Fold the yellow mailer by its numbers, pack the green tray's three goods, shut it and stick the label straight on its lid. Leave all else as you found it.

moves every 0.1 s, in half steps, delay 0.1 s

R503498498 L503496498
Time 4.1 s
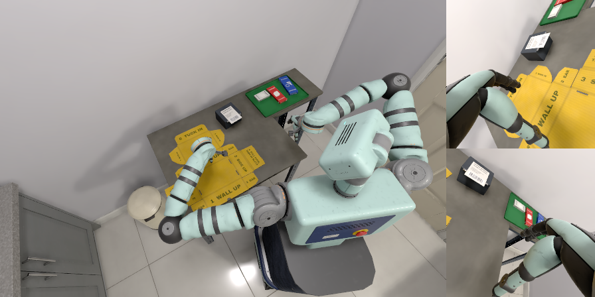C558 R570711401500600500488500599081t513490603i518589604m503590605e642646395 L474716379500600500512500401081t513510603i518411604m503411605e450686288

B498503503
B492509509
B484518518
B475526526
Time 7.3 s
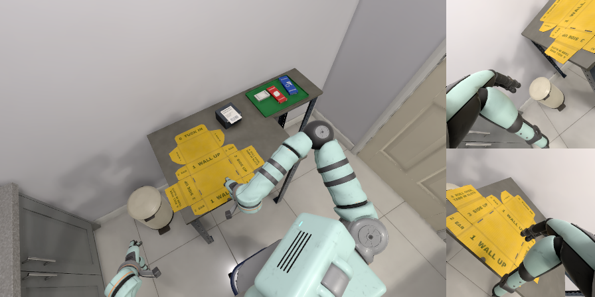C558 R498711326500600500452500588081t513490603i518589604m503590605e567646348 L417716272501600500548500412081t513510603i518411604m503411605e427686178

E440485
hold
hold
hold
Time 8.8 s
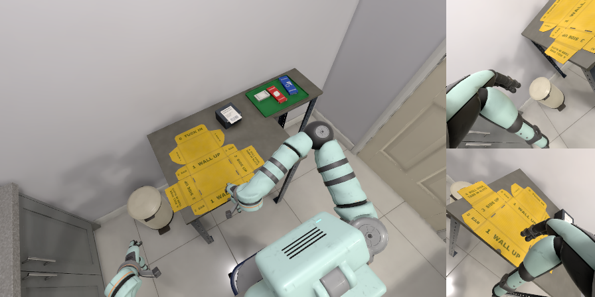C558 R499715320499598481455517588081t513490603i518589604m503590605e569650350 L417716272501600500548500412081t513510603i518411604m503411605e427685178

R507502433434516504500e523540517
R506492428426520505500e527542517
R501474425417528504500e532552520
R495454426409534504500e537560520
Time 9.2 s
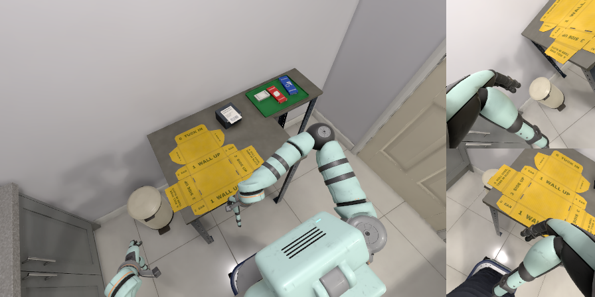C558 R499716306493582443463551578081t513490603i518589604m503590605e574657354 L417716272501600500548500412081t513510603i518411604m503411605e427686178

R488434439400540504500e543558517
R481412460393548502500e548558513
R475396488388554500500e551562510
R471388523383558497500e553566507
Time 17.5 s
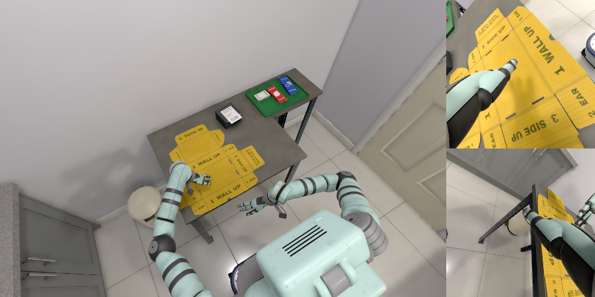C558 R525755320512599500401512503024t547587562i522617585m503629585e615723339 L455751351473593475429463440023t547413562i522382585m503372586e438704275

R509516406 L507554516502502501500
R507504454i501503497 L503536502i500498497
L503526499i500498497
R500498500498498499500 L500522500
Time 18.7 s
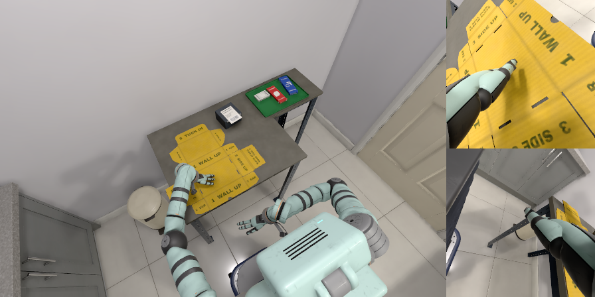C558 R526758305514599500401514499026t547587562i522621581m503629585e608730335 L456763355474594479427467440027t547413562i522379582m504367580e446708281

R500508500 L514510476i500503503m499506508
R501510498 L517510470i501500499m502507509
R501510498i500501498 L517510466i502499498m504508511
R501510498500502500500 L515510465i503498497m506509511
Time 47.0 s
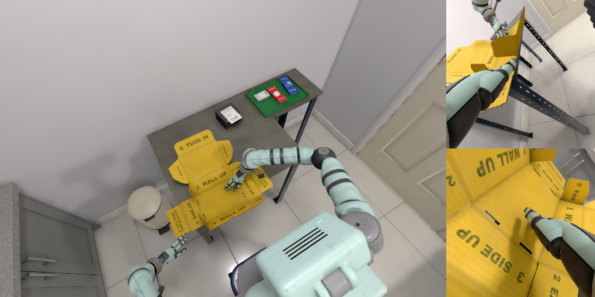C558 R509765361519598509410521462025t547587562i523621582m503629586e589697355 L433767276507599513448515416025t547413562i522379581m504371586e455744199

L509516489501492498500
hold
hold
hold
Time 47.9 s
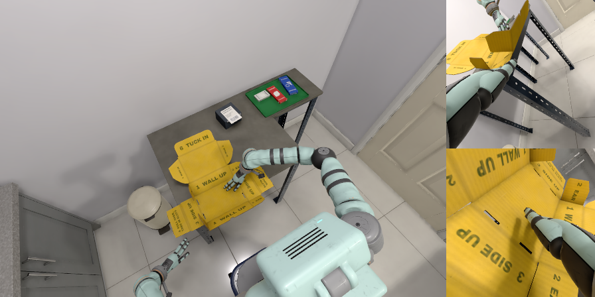C558 R509765361519598509410521462025t547587562i523621582m504629586e589697355 L435771273508599515455517412025t547413562i522379581m504371586e466747196

hold
L503528502504494497500
L505554507506488497500
L497544526505490498500e530520537
L485520540e500512546
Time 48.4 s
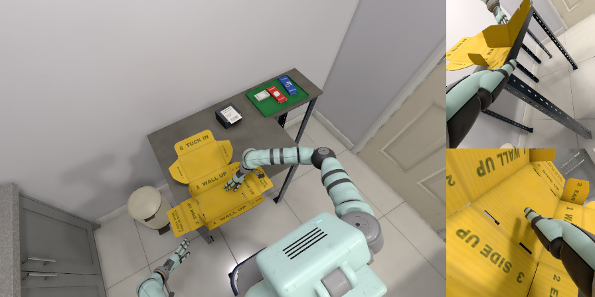C558 R509765361519598509410521462025t547587562i523621582m504628586e589697355 L436777274509598518459520411025t547413562i522379581m504371586e471750197

L481494538500498500500
L486472529
L490454517499506502500
L491444511499518502500m499500500
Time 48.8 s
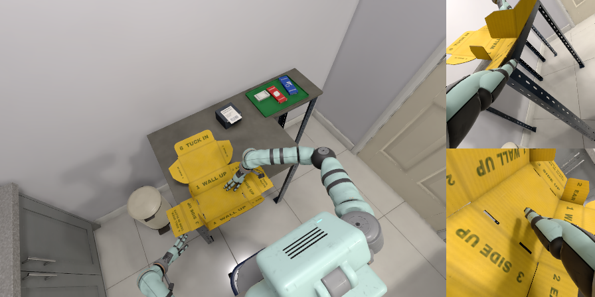C558 R509765361519598509410521462025t547587562i523621582m504629586e589697355 L432777282509598519461521410025t547413562i522379581m504371586e468751205

L485436519499536502500
Rm507484514 L482428533495552504500m499499499e388450541
L487424543490556506500e387440559
L498426549487552511500i500500499
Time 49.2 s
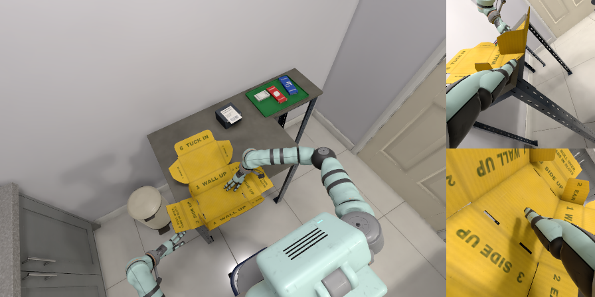C558 R509765361519598509410521462025t547587562i523621582m504629586e589697355 L430766285510598516443519420025t547413562i522379581m504372587e450743209

L510428551487544516500i500501500
Rm506484514 L525432550489536517500i500499498
L540440543489522517500i500499498
L552448538489506519500m500498497e475468548
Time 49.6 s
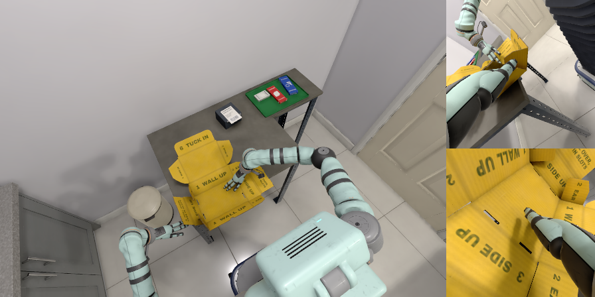C558 R509765362519598509410521462025t547587562i523621582m504629585e589697355 L431749297502600501415503448023t547413562i522381584m504372587e431729223

L561456534488500521500e484474549
L560464531489500519500
L538480519493500512500m499498497
Rm506484515 L508496502500500500500m499497497
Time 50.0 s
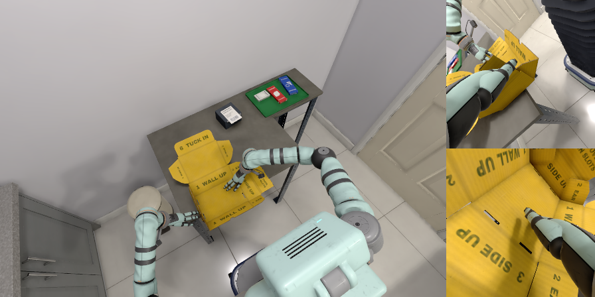C558 R509765361519598509410521462025t547587562i523621582m504629585e589697355 L442740304486599492414484451023t547413562i522381584m504372587e426721233

L469516482508500486500
L439536466514498476500e523540451
Rm506482515 L432548453514494476500e529544443
Rm506481516 L443552446512490482500e530538441
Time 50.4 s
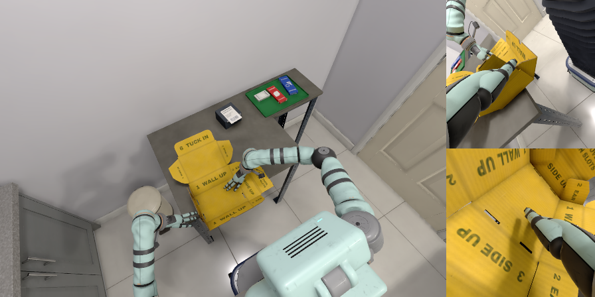C558 R509765362519598509410521462025t547587562i523621582m504629585e589697355 L437743302494600496413493450024t547413562i522381584m503370584e428724228

L464548434510490487500m501500500e530534434
Rm506484513 L485540425505490491500m501501501e533528429
Rm506485513 L509524422m501501502e530518425
L526510428500498500500e526508428
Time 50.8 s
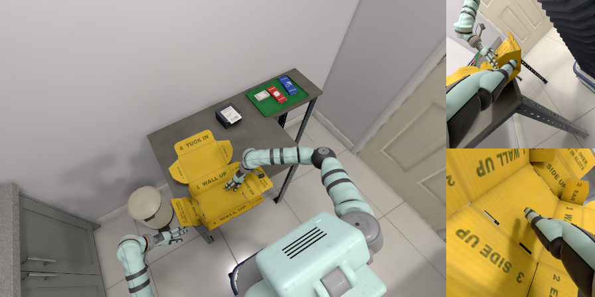C558 R509765361519598509410521462025t547587562i523621582m504628586e590697355 L429753290505600504417506445024t547413562i522381584m503370584e435732213

L521502454m500501501e515504456
L509498484m500500499
Lm500500499
Lm500500499
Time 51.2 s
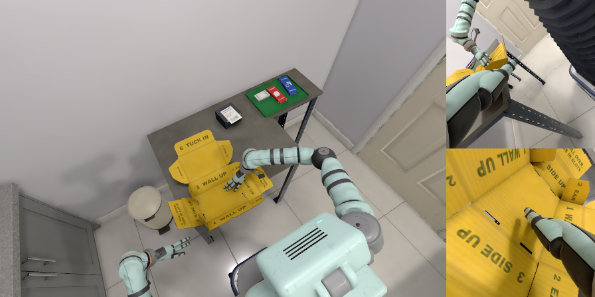C558 R509765361519598509410521462025t547587562i523621582m503629586e589698355 L432755278506600504418507443024t547413562i522381584m504371586e439733203

L504488505498502503500m500500501
L521442521489506517500
L542398539481510530500e420420549
Rm506484513 L556396563479510534500e417410587
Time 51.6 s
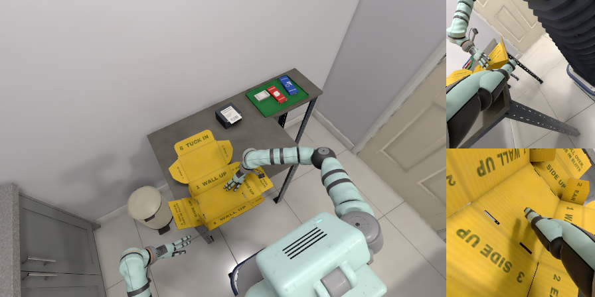C558 R509765361519598509410521462025t547587562i523621582m504629586e589697355 L434750280500600500416500445024t547413562i522381584m504370585e434729205

L559418583481508530500m500499498e435418622
L556452602486504522500e468448640
L555484615491502516500e502478645
Rm506483514 L555502620494502515500m500499498e526492643
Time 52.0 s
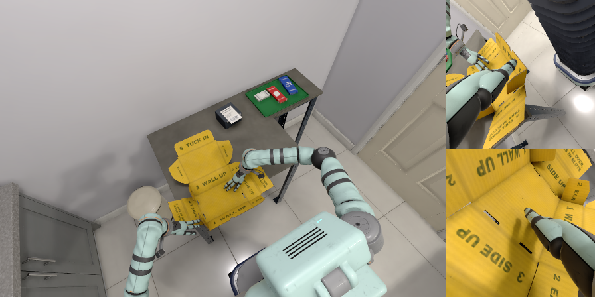C558 R509765361519598509410521462025t547587562i523621582m504629585e589697355 L445733296477596486416474452024t547413562i522381584m504371586e421713229

Rm506484514 L552512616495500513500m500499498e542498631
L541536591497500510500e549520593
L528564561e552546554
L516580537e550560521
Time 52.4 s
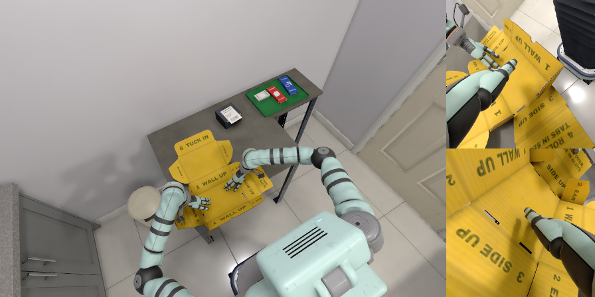C558 R509765361519598509410521462025t547587562i523621582m504629585e589697355 L454735318469593481419464454023t547413562i522381584m504373588e428712255

Rm506482515 L510586519502500501500m500498497e546560503
Rm506482516 L505576507e540550495
L503560504e532540492
L502550501
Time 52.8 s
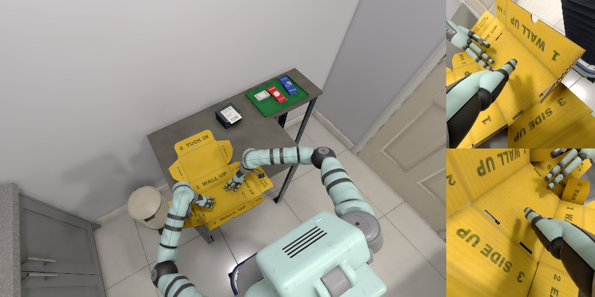C558 R509765361519598509410521462025t547587562i523621582m504629585e589697355 L457755325468593480420462454023t547413562i522381584m504373589e437724257

R509508496 L502544501
R509478500 L500526500
R516446509m506483514
R540438527500496496500m503490507 Lm499499498
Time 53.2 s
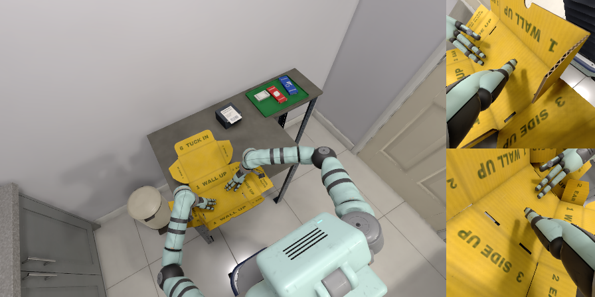C558 R510763361520597510410523462022t547587562i523621582m507622593e589696355 L457762326470594483419466453024t547413562i522381584m504371586e441729255

R571448542497498501500m497509493
R595466551495500504500m495515487 L507512499
R609482556495500509500 Lm498500499
R609494563494500510500m497508493 Lm498501500
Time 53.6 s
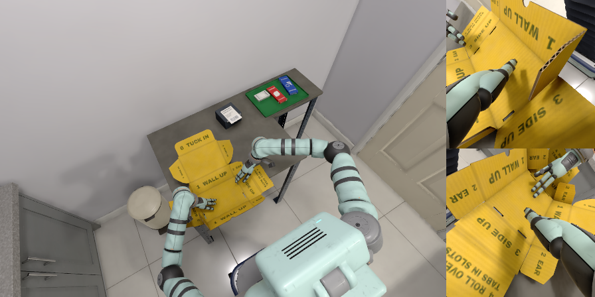C558 R523753369520598509411522461021t547587562i523621582m507621594e602689356 L457763326471594484418467453024t547413562i522381584m505370584e441729255

R599504569495502509500m499504496 Lm498500499
R554522567497514505500m499502498 Lm499501500
R509540562499526502500 Lm499501500
R480552557501530498500 Lm499501499
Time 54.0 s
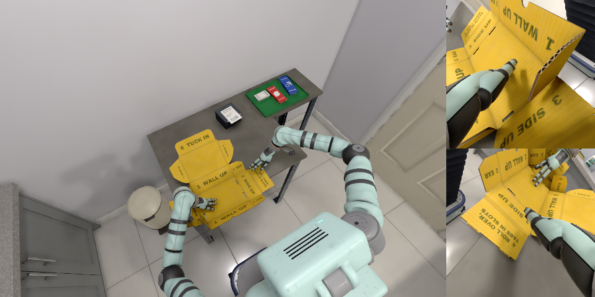C558 R542753382513599505409514462025t547587562i523621582m504629586e615691353 L457763326471594484418467453024t547413562i522381584m503370584e441729255

R469550551501526498500 Lm499501498
R478530531503516499500 Lm499500498
R491510509 Lm499500497
Lm499502499
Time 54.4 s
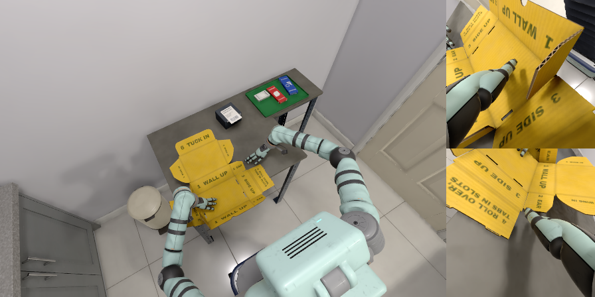C558 R538764394514599502403514481025t546587562i523621582m504629586e607697354 L457763326471594484418467453026t547413562i522381583m504368580e441730255

R499498497500500500500 Lm499502501
Lm499503503
Li501498498m500503505
R494498499 Li501498497
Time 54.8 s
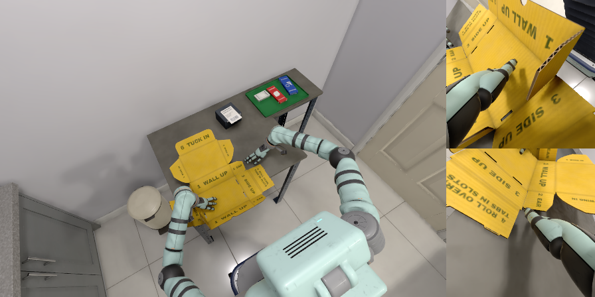C558 R538764394514599502403514481025t546587562i523621582m504629586e606697354 L457763326470594483419465453025t547413562i522380583m503369578e441729255

R470500497500494500500 Lm500503506
R448502494500488500500 Li501498497m500504507
R458494486500480500500 Li500500499
R480480478500472500500i499498501 Li500501501m500505507
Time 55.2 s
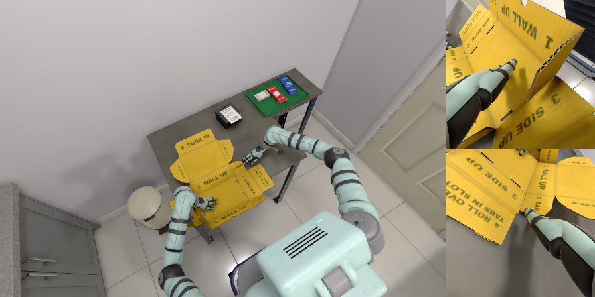C558 R532765393514599503404514477025t546587562i523620582m504629585e600698354 L457763326470594483419466453026t547413562i523379580m503368580e441729255

R502472464500474500500i500498501e511482504
R514468455500484500500i500500499 Lm499506508
R507468447500492500500i501503497
R491470442i501502497 Lm500506508
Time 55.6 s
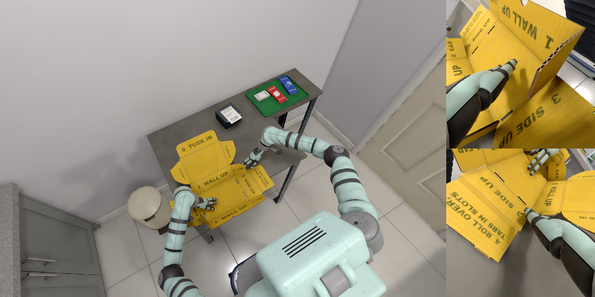C558 R531759386513599506409515461024t546587562i522618584m504629585e602695355 L457763326471594484418466453026t547413562i523379581m503368581e441730255

R470476447i501502497 Lm500506508
R452482459i501502497
R440494476i501501499 Lm500506508
R434506491i500500501 Lm500508509
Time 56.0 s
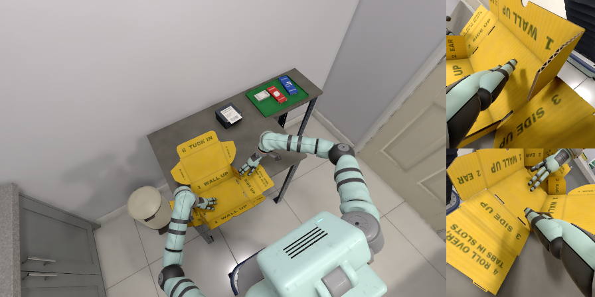C558 R525755376514599506409515460024t546587562i522620581m503628587e603692355 L458763326471594484419466453026t547413562i523379581m503368582e441730255

R438518509 Lm500509511
R446526518m500502498 Lm500510511
R468518512m500502498
R496502503 Lm500509510
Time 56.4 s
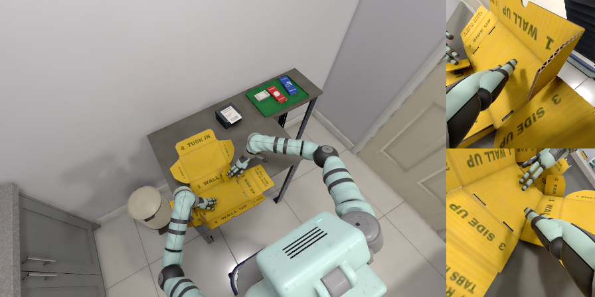C558 R511758376514599505410515460025t546587562i523621581m504629586e589696355 L458763326471594484418467453026t547413562i523380581m503369583e441730255

R530478487
R561460477 Lm500509510
R581456486
R591458496e585462495
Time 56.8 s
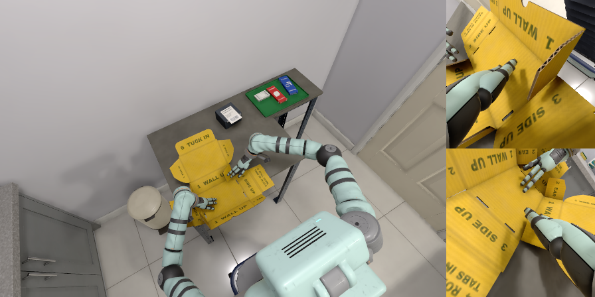C558 R514756375513599506410515460026t546587562i522620582m504630585e597694356 L458763326471594484418467453026t547413562i523380581m504369583e441730255

R599462491 Lm501510511
R601468474
R594476438
R585482405 Lm500510511
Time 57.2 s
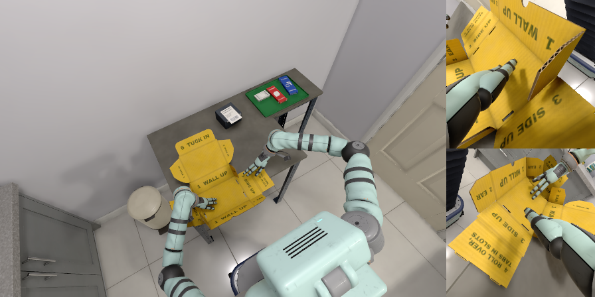C558 R537747371513599506409514460026t546587562i522620582m504630585e617686353 L458763326471594484418467453026t547413562i523380581m504369584e441729255

R580486389
R575492391 Lm500511511
R554522407 Lm501512511
R529554427 Lm501512511
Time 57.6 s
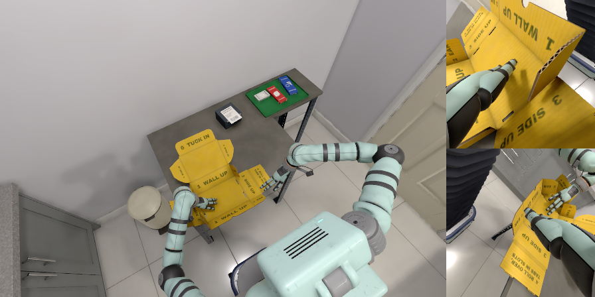C558 R553744352513599507409514460026t546587562i522620582m504630585e637677343 L458763326471594484418467453025t547413562i523380581m503370584e441730255

R502576460 Lm501511510
R484582484 Lm501513511
R485552494
R493514496 Lm501512511
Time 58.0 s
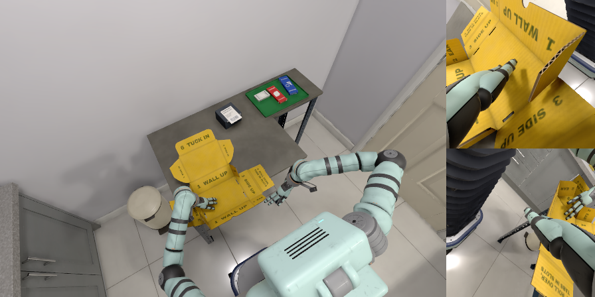C558 R557760339513599506409514460026t546587562i522620582m504630585e638686342 L458763326471594484418467453025t547413562i523380581m504370584e441729255

Lm500513512
Lm500510510
R498496503
R486490524e485498510 Lm501510511
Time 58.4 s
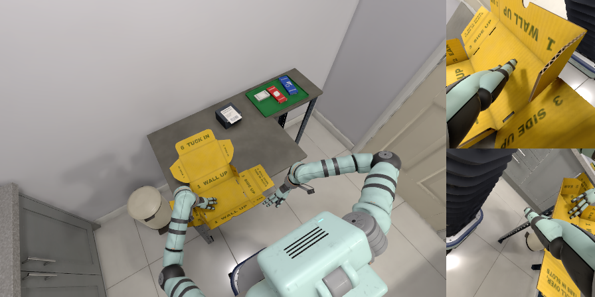C558 R556762339513599506409514460026t546587562i522620582m504630585e637687342 L458763326471594484418467453025t547413562i523380581m504371584e441730255

R473486544e473496519
R465482551m499499501 Lm501512512
R461480549 Lm501514514
R454478538
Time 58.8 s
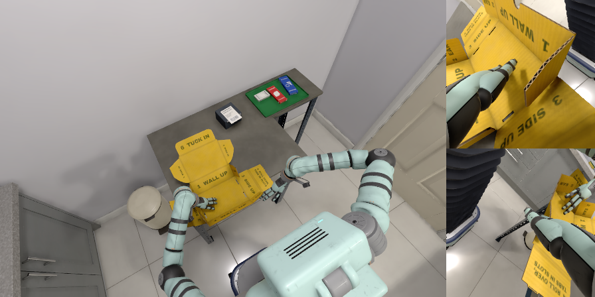C558 R552760346513599505410514460025t546587562i522620582m505630585e632687346 L458763326471594484418467453025t547413562i523380581m504370584e441730255

R446478523 Lm501514514
R442480502m498501498 Lm501514514
R442482481m498501498
R450488463m498502497
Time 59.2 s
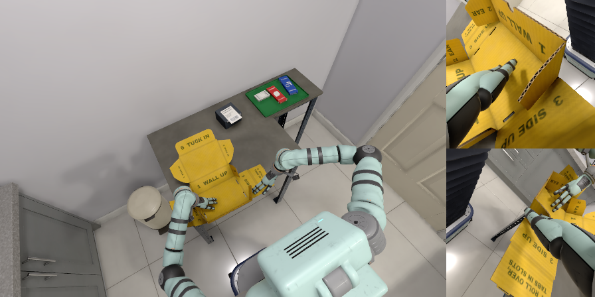C558 R540756352514599505410515460024t546587562i522620582m504627588e623688350 L458762326471594484418467453025t547413562i523380581m504371585e441730255

R461498451 Lm500515514
R471508445 Lm500516514
R480516445m501501500
R490514465i501502498
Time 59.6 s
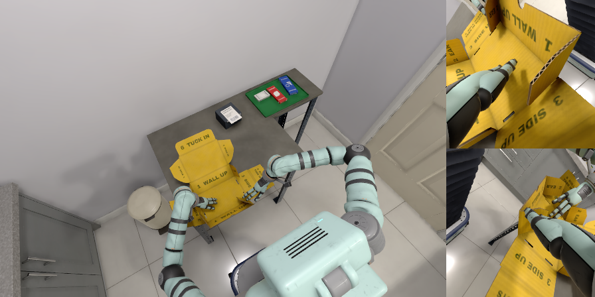C558 R532755345514599506410515460024t546587562i522619583m503629585e616691353 L458762326471595484418467453025t547413562i523380581m504371586e441730255

R497502494m501499501 Lm501513512
R502492529m500499500 Lm501514512
R507486557m500499500
R517478564
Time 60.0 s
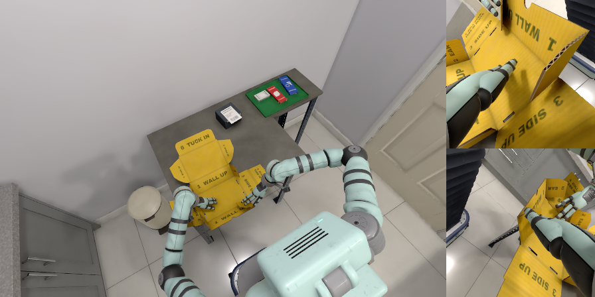C558 R531757341513599506409514460025t546587562i522621581m504628586e615692353 L458762326471595484418467453025t547413562i523380581m504371586e441730255

R526470560
R536464554
R541462546
R525474525
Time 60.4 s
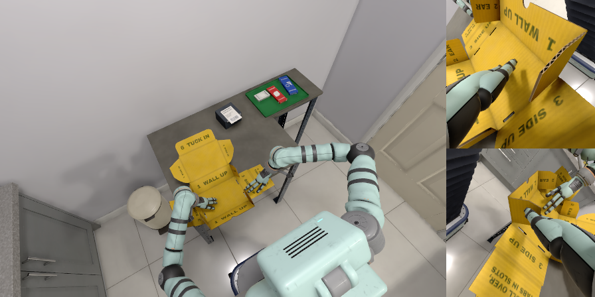C558 R536751355513599505410514460025t546587562i523621581m504628585e620687352 L458763326471595484418467453025t547413562i523380581m504371585e441730255

R508490507500500500500
hold
hold
hold
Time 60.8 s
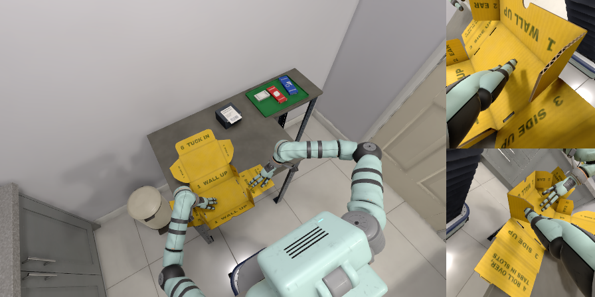C558 R540748358513599505409514460025t546587562i523621581m504628585e623685351 L458762326471595484418467453025t547413562i523380581m504371585e441730255

R495498497497502501500
R475496488487514507500
R439494473465538517500e487548499
R407484462437566527500e483588490
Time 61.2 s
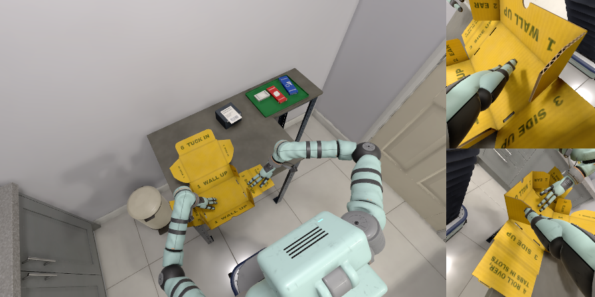C558 R537748357511599501407510464025t546587562i523621581m504628585e622686351 L458762326471594484418467453025t547413562i523380581m504371585e441730255

R390468467408586534500e483614477
R394450489383598538500e487630458
R421442527366602540500e493634439
R461450561367594538500e501622425 Lm500514513
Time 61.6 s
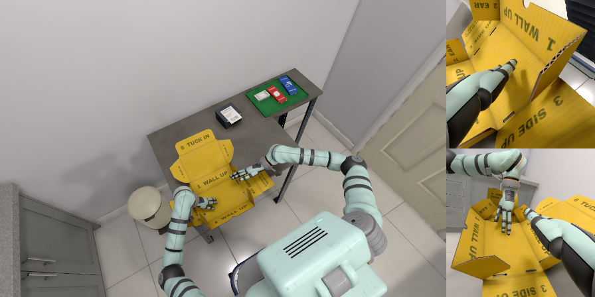C558 R514740350472578444405485527025t546587562i523621581m504628585e618708347 L458763326471595484418467453025t547413562i523380581m504371585e441730255

R497470576384576536500e502600426
R514488565416552527500e501570441
R513496539455530516500
R504498514
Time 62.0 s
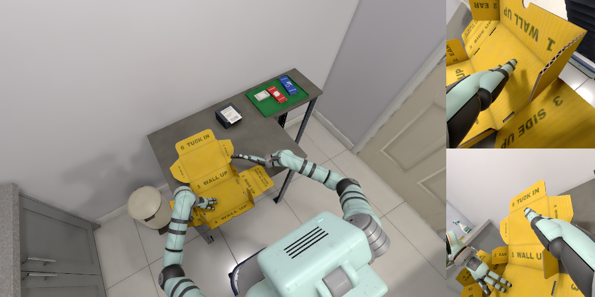C558 R510731364424508436437513577025t546587562i523621581m504628585e619728333 L458762326471594484418467453025t547413562i523380581m503371585e441730255

Lm501514514
hold
hold
Rt502499501i500499501 Lm501516514
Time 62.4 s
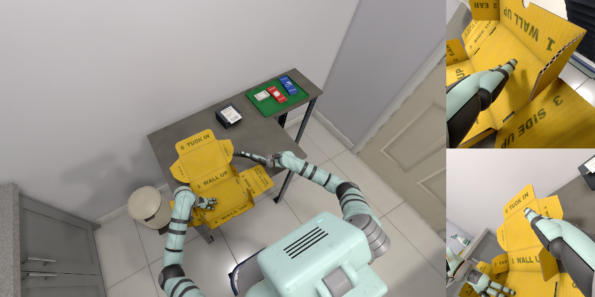C558 R510731366420502440441516579025t546587562i523621581m504628585e619730331 L458762326471594484418467453025t547413562i523380581m504371585e441730255

Rt515486509i498493508m500496505 Lm501517515
Rt519463524i497485514m500484513
Rt503438537i496473520m500473517 Lm501515513
Rt468423536i497479515m500471515
